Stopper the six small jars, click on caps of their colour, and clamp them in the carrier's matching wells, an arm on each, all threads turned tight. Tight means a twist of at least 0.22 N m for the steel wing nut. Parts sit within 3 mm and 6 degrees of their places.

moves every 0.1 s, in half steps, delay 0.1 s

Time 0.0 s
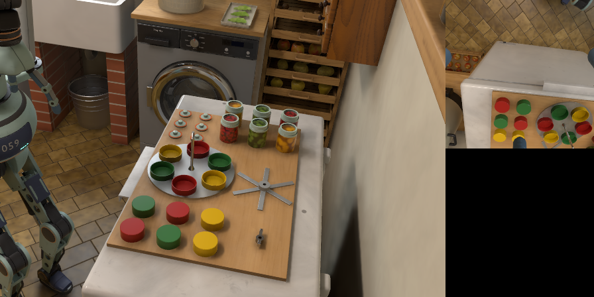C537 R400647476500600500554500584142t500418647i571541647m429541647e355563547

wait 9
Rt500501500i499500500m501500500
R500498500t500512500i490494500m510494500
R500496500
Rt500511499i491495499m509495499
Rt500507499i491495499m509495499
Rt500506500i490495500m510495500
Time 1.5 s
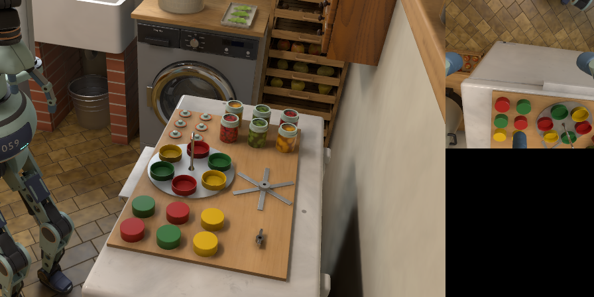C537 R400646476500600500554500584124t500430647i561535647m439535647e355563547

Rt500505500i490494500m510494500
Rt500506500i489494500m511494500
R502490499t500507500i490494500m510494500e500490500
R502472499t500508500i490494500m510494500e500472500
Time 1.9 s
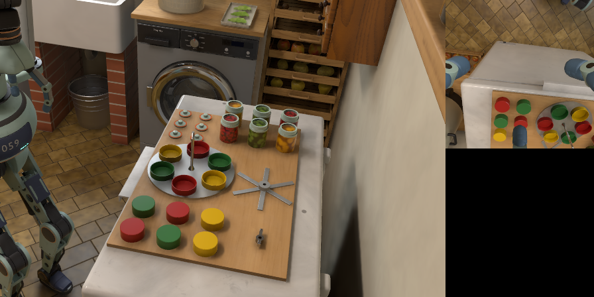C537 R400646476500600500554500584101t500438647i549528647m451529647e355563547

R503460498499500498500t500508500i490494496m510494496e499456498
R503464498t500508500i490494493m510494493e499452498
R500478500t500509500i489494488m511494488e500464497
R497496502501500502500t500510499i489494489m511494489
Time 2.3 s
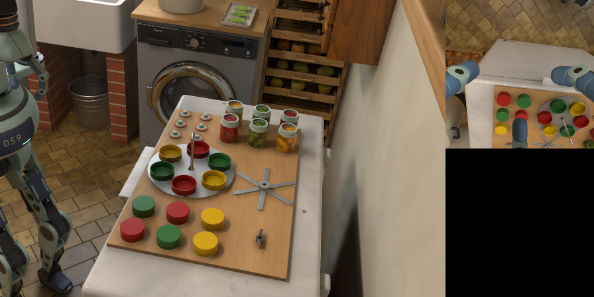C537 R401638476501600499554500584075t500447646i536521643m464521643e355555547

Rt500512494i490494493m510494493
R495500504t500512490i491494497m509494497
R498496501500500500500t500512488i495497499m505497499
Rt500511492i495497500m505497500
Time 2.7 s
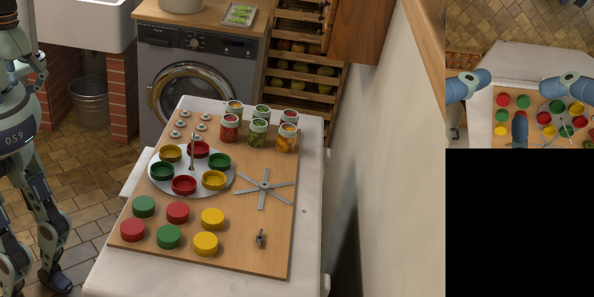C537 R400638477500600500554500584046t500462641i524514633m476514633e355553547

Rt500509495i496498500m504498500
Rt500507498 B505502506
Rt500505500 B516505517
Rt500504500 B529510531
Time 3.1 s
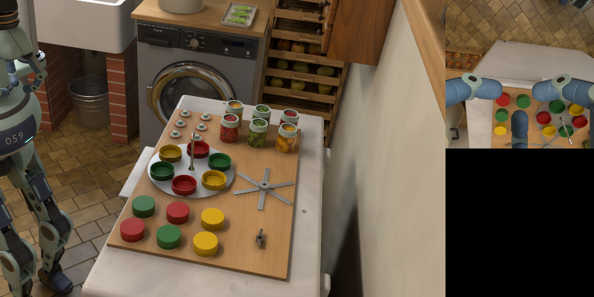C537 R401638477500600500554500584030t500474633i519511633m481511633e356553547

Ri499499499m501499499 B541514543
Rt500505498i495497497m505497497 B549517552
Rt500501499i499499499m501499499 B555520559
Rt500504498i495497497m505497497 B557521561
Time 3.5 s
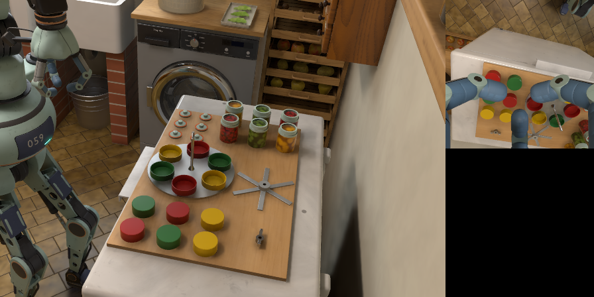C537 R428638480500600500543500590025t500478632i517510632m483510632e374553545

Rt500500501i502502502m498502502 B556521561
B553520557
B545517549
Ri502501501m498501501 B535513538
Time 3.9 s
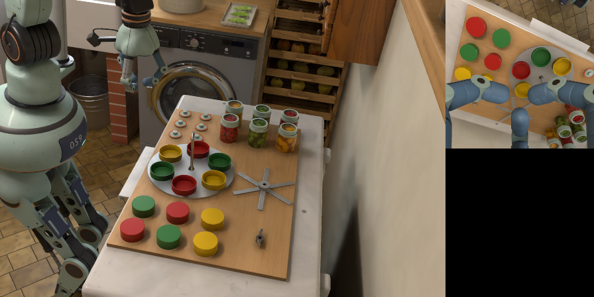C537 R468638492499600500526500597022t500480632i516509632m484509632e402553546

B523508525
B511503512
hold
hold
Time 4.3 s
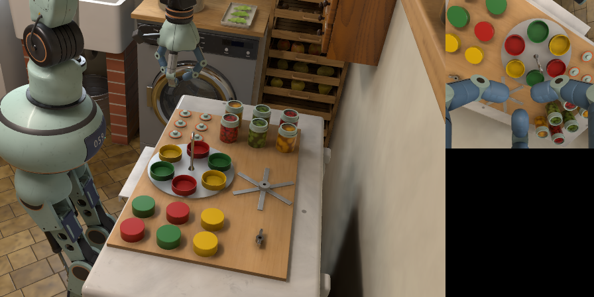C537 R485638501499600500517501598025t500480632i517510633m483510633e415553548

hold
hold
hold
hold
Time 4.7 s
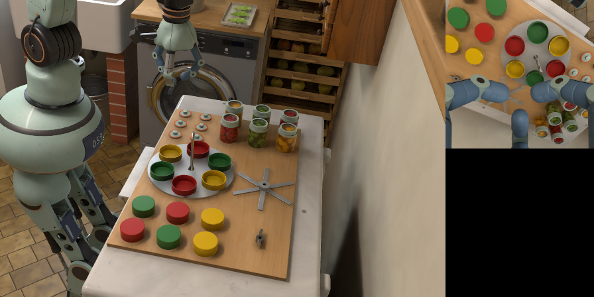C537 R484638500500600500518500598025t500480632i518510633m482510633e414553548

hold
R498514517
R499530537
R497552556
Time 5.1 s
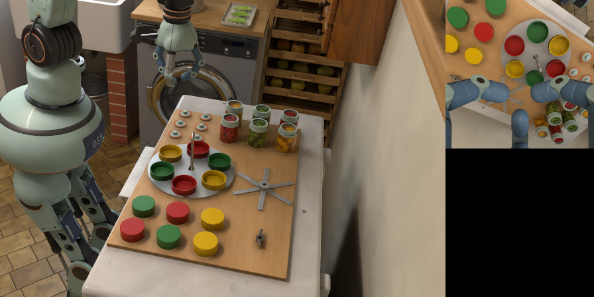C537 R484639502500600500518500598025t500480632i518510633m482510633e414553548

R495570567
R494580571
R495582573
R494582571
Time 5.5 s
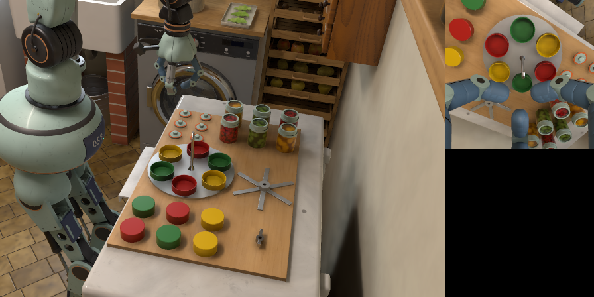C537 R483653515499600499517501598025t500480632i518510633m482510633e413553551

R494580571
R494582571
R494582571
R494580571
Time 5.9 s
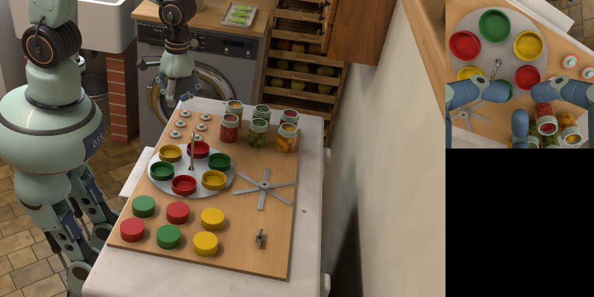C537 R482672531499600499517501598025t500480632i518510633m482510633e418554551

R496580571
R496580571
R496582571
R496584571
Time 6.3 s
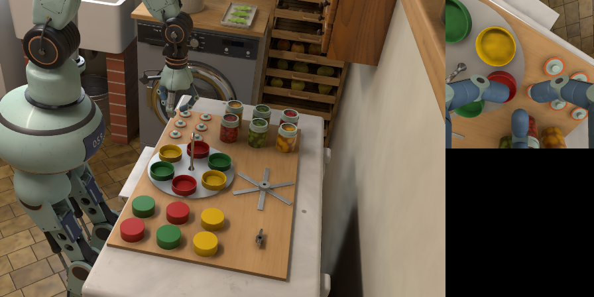C537 R480692549499600499517501598025t500480632i518510633m482510633e433559554

R495582565
R496566550
R498548533
R499526515
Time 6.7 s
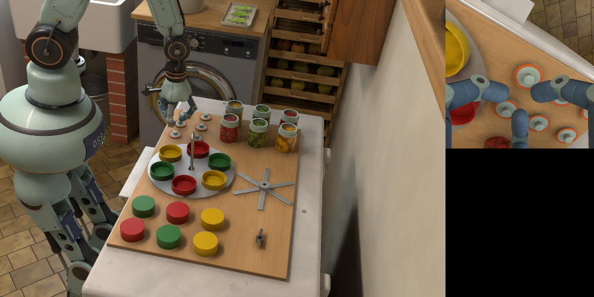C537 R479706561499600499517501599025t500480632i518510633m482510633e444564558

R501508504
hold
hold
R502522500
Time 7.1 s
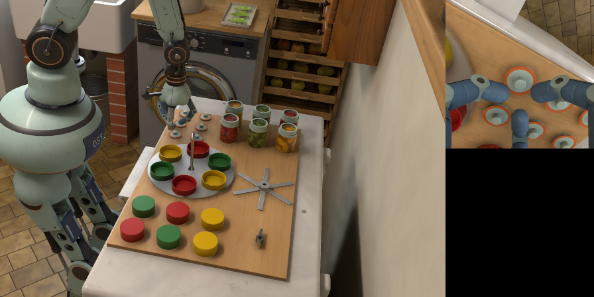C537 R479710563500600500517500598025t500480632i518510633m482510633e447566559

R502544500
R502542500
R502530500t500505500i496497500m504497500
R500518500
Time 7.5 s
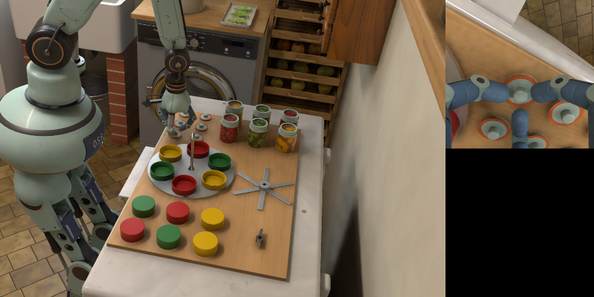C537 R479717563500600500517500599025t500480632i518510633m482510633e454571559

R500510500t500505500i495497500m504497500
Rt500504500i495497500m505497500
Rt500504500i496498500m500501500
Rt500504500i500501500m499501500
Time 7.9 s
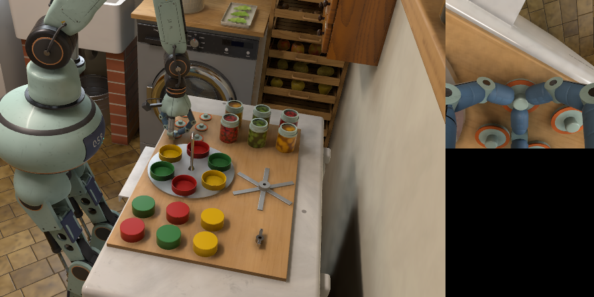C537 R479719563500600500517500598014t500486632i513507633m486508633e456573559

Rt500500499i498499499m502499499
Rt500501498i495497497m507496497
R500502500t500504497i491494494m510494494
R500498500t500505497m510494494
R506484501
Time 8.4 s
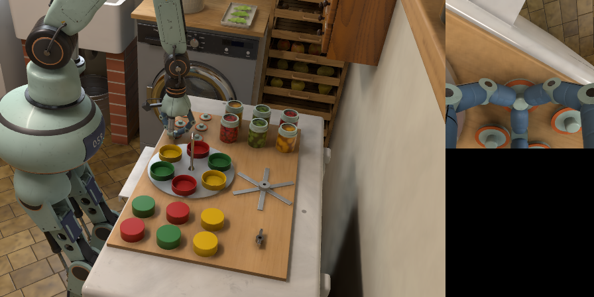C537 R479719563500600500517500598011t500487632i512506632m487507632e456573559

R515468503t500505497
R539450509i491497495m509496495
R563440514
R578436516
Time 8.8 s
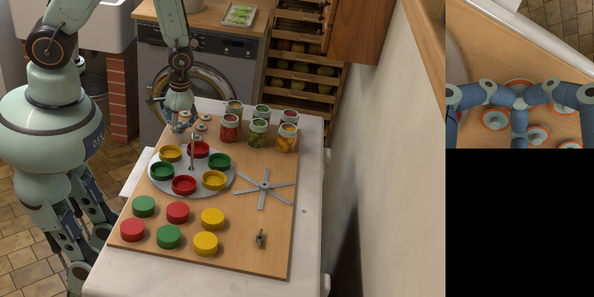C537 R485711564500600500517500599009t500487632i511506632m488506632e450568560

R584436517
R586442517
R591448518
R594460517
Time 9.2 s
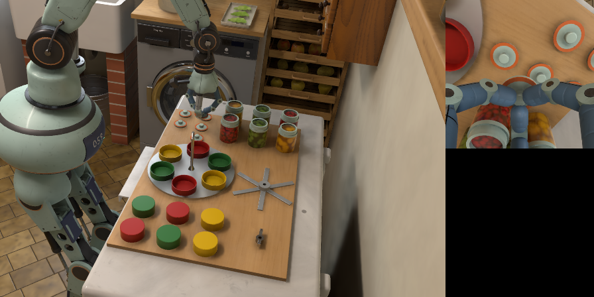C537 R502699567500600500517500598010t500487632i511506632m488506632e449567560

R598472514
R601484511
R603494509
R605500508
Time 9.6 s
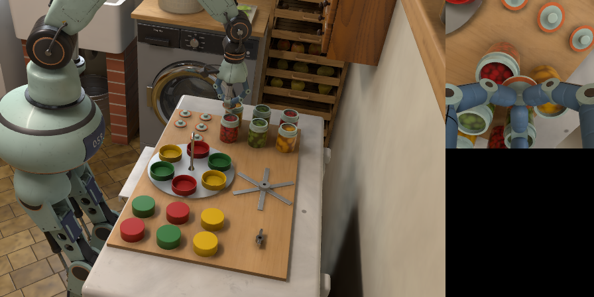C537 R523692570499600500517500598010t500487632i511506632m488506632e457574562

R603500510
R604500512
R606498512501500498500
R606498512
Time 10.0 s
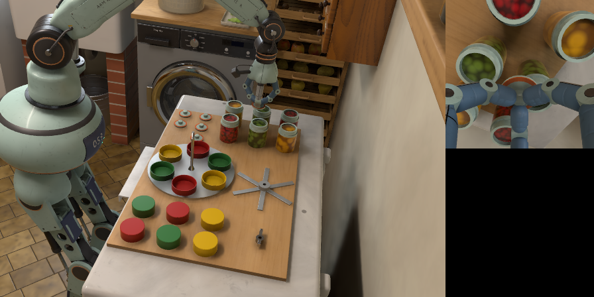C537 R546692573499600500517501598010t500487632i511506632m488506632e471588563

R599498511
R578500510
R555504507
R528504504
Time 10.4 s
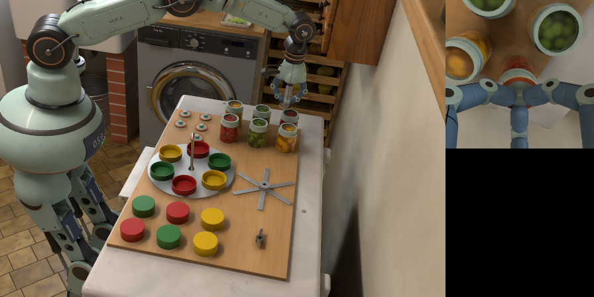C537 R567692575499600500518500598010t500487632i511506632m488506632e483610565

R511502502
hold
R500500500
hold
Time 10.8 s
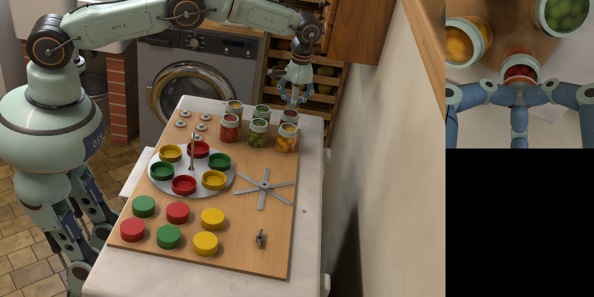C537 R570692576500600500518500598010t500487632i511506632m488506632e485616566

hold
R500518502
R503534503
R502534501i493496495m508495494
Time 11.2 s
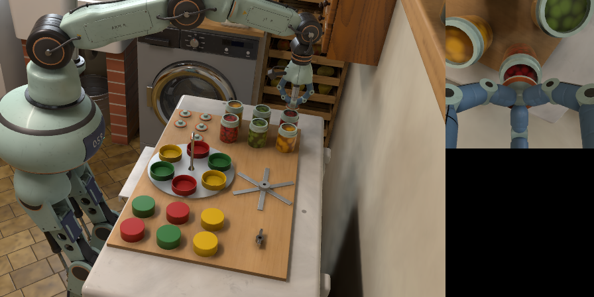C537 R570694576500600500518500598010t500487632i511506632m488506632e485617566

R502524500
R500516500
R500514500
R500514500
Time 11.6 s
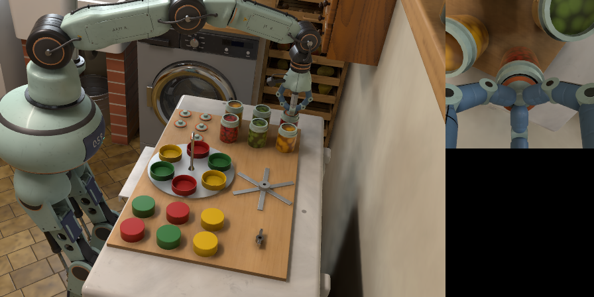C537 R571699576500600500518500598010t500487632i512505632m489506631e486620566

R500516500
R500516500
hold
hold
R500498500i491496495m507496497
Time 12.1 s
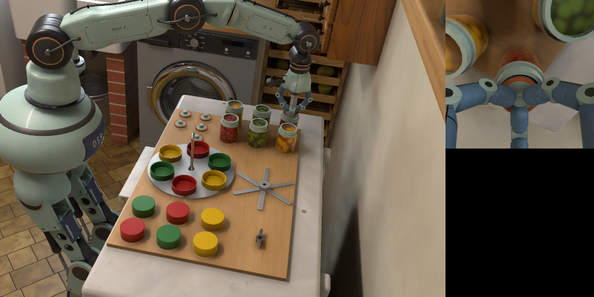C537 R571700576501600500518500598010t500487631i512505632m489506631e486619566

R500482500
R502466501
R500460500
R500476500
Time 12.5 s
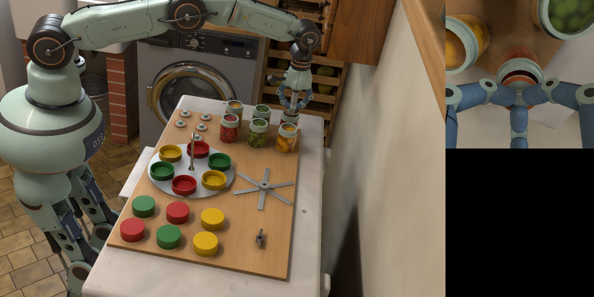C537 R571696576500600500518500598010t500487632i511506633m488506632e486618566

R500492500
hold
hold
R500516500
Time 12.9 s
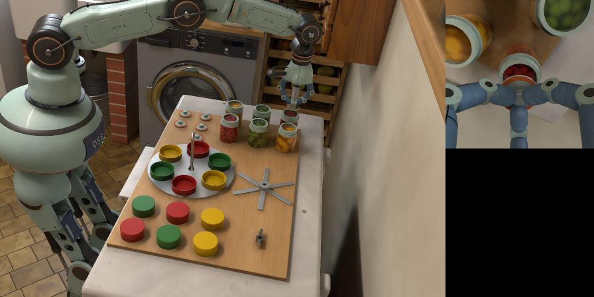C537 R571693576500600500518500598009t500487632i511505633m488506632e485617566

R502530500
R502530500
R502522500
R500518500
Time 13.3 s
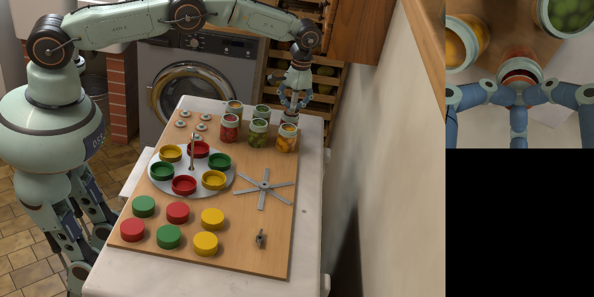C537 R571698576500600500518500598009t500487632i511505633m488505632e486619566

R500514500
R500514502i491496493
R500518502
hold
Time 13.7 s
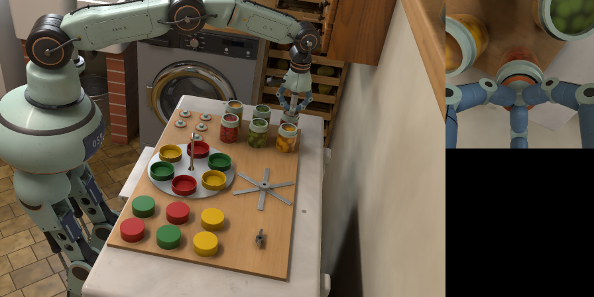C537 R571699576500600500518500598009t500487632i511505633m489505631e486620566

hold
hold
R500498500
R500482500i491496494m506497498
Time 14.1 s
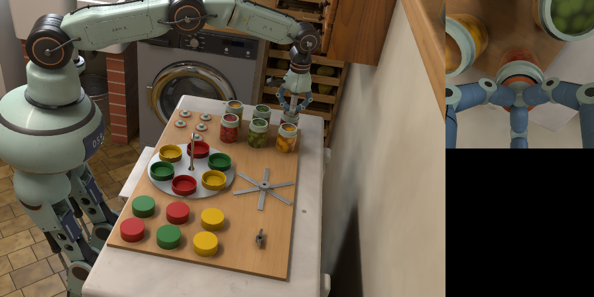C537 R571699576500600500518500598010t500487631i511505632m489506631e486620566

R502466500
R500462500
R500476500
Ri492495493m507497495
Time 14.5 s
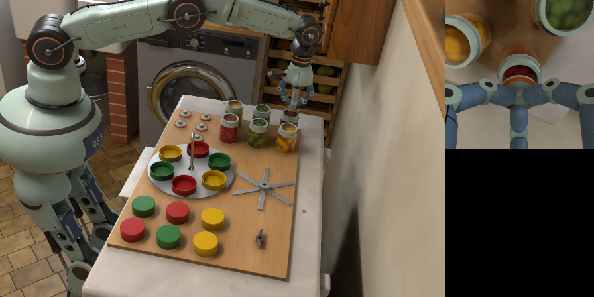C537 R571693576500600500518500598010t500487632i511506632m488506632e486618566

hold
hold
R500514500
R500530500
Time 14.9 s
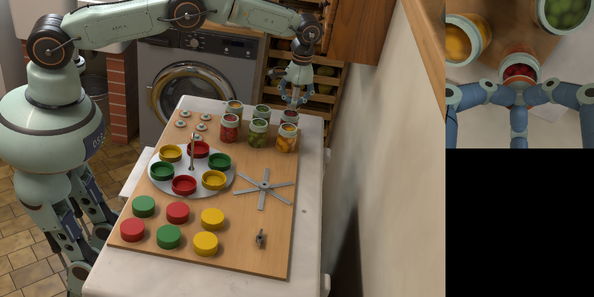C537 R571693576500600500518500598010t500487632i511506632m489506632e485618566

R500532500
R500522500
R500516500
R500514500
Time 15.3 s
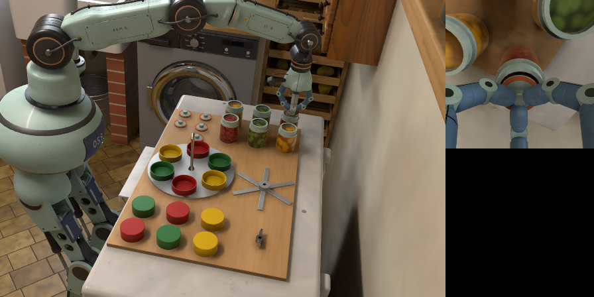C537 R571699576500600500518500598010t500487632i511506632m489506632e486620566

R500514500
R500516500t500506496m506497497
hold
hold
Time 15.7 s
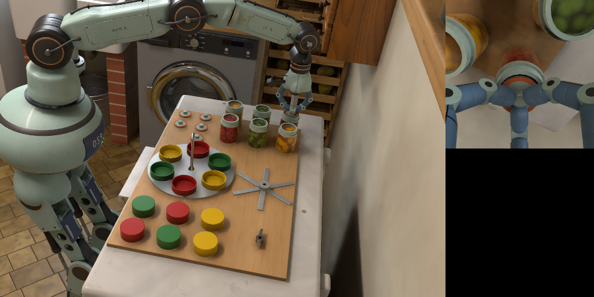C537 R571700576501600500518500598010t500487631i512506631m489506631e486620566

hold
R500496502
R500480502
R502466500
R500462498
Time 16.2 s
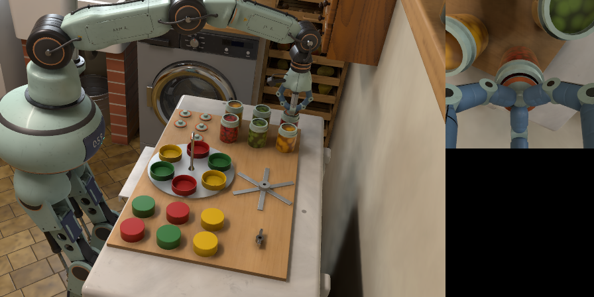C537 R571698576500600500518500598010t500487631i512506631m489506632e486620566

R500476500
hold
hold
hold
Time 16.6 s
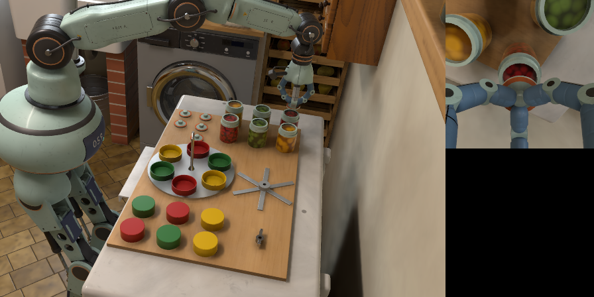C537 R571693576500600500518500598010t500488631i512506631m489506632e486618566

R495512497
R491522496
R493520497
R498516499
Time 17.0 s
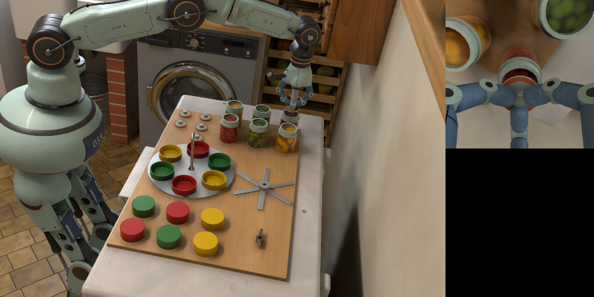C537 R570695576500600500518500598010t500488631i512506631m489506632e485617566

R500514500
R500512500
R500510500
R500508500t500505497i492494495
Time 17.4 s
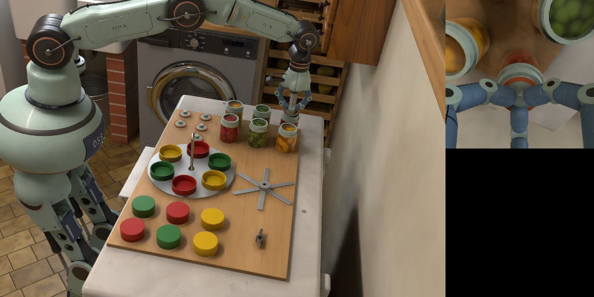C537 R570698576500600500518500598010t500488631i511506631m489506632e485617566

R500506500
R500504500
R500502500
hold
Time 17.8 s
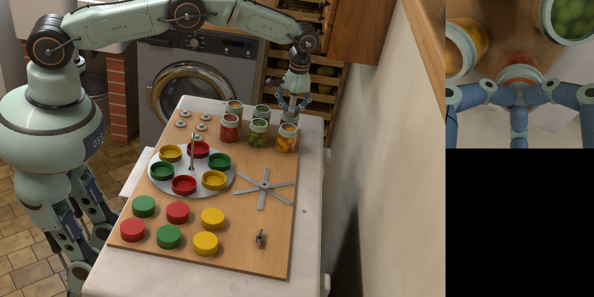C537 R570700576500600500518500598010t500487632i511506632m488506632e486618566

hold
Rt500503498i496497497m504498497
R500498500t500500501i499500500m501500500
Rt500498500i502501500m498501500
Rt500495500i504502500m496502500
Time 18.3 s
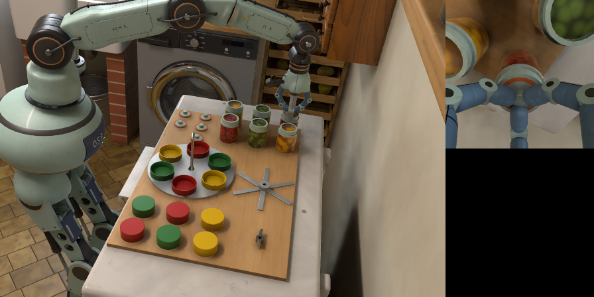C537 R570700576500600500518500598010t500487632i511506632m488506632e486618566

Rt500493500i506504500m494504500
hold
hold
R496482499500502500500m499501500
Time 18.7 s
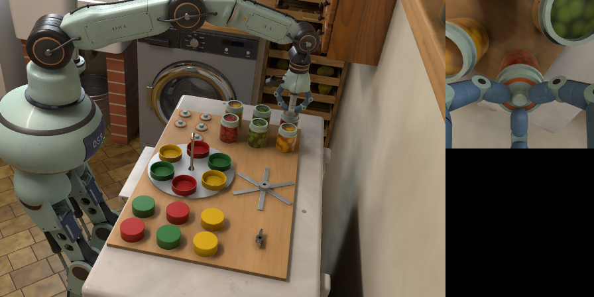C537 R570700576500600500518500598023t500481632i516509632m483509633e486618566

R487464499500506500500
R459456493500512500500i501500501
R431458486500518500500
R411472480500520500500
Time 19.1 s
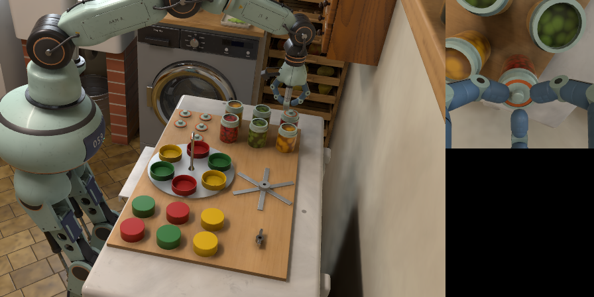C537 R564692575500600500524500597024t500480632i517510632m482510633e482608565

R400490478499522502500
R396500477499524502500
R396504475500522502500
R397506475500522502500
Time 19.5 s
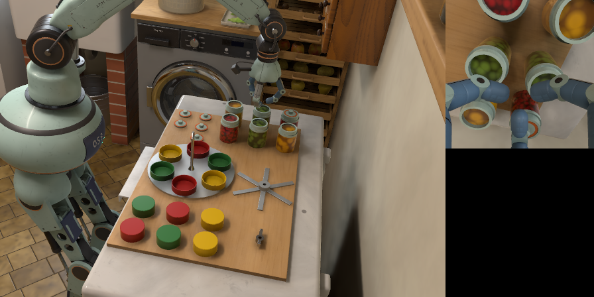C537 R542690570501600500540500592025t500480632i518510633m482510633e468585562

R397506473500522502500
R397510473500522502500
R397516475499524502500
R402526478499522502500
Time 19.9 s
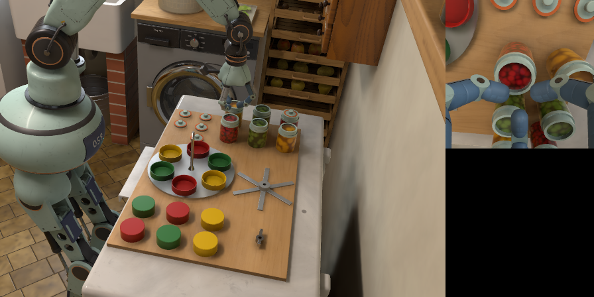C537 R519692564501600500555499584025t500480632i518510633m482510633e455572559

R405538481500522502500
R416556485500522502500
R436568489500522502500
R461566493500514502500
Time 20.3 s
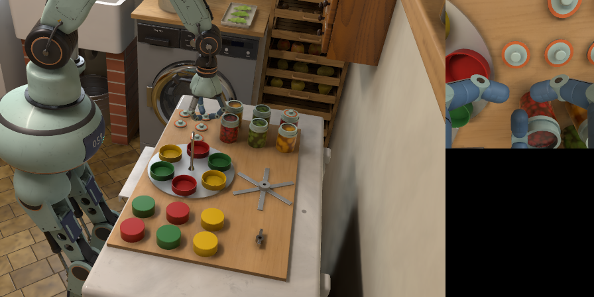C537 R500702560501600500568499573025t500480632i518510633m482510633e449568557

R483552498499506502500
R496528499
R500508500500502500500
hold
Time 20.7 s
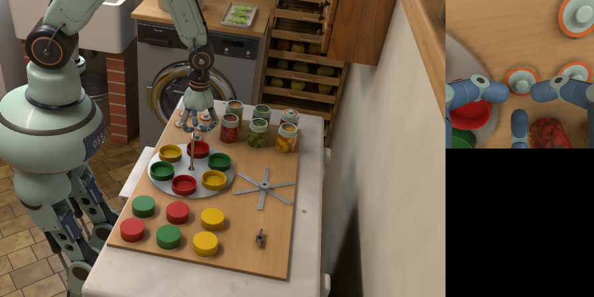C537 R496711560500600500572500569025t500480632i518510633m482510633e455572557

hold
R500520502
R500536502
R500536502
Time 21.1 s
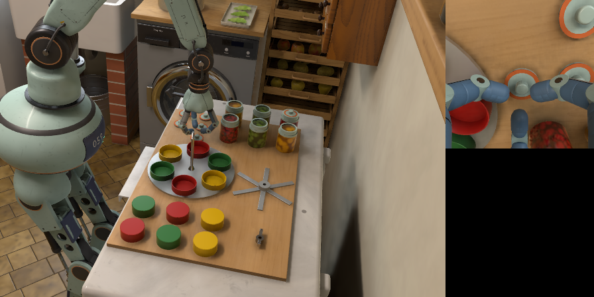C537 R496714560500600500572500569025t500480632i518510633m482510633e456573557

R500528500t500505501i495498500m504498500
R500518500
R500508500i495497499m504498500
Rt500504500i495497500m504498500
